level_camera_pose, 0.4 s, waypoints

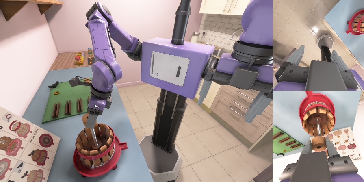R -165 354 332, -38 92 -4, 11 0 -99, 48. L 224 201 235, 0 100 0, -81 0 58, 94. Base. Camera 1468, 1 56 83, 100 -2 0
R459588333462592496511500401048 L556550309500600500419500558094 B500500500

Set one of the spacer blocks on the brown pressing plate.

R460610331463593496511501401038
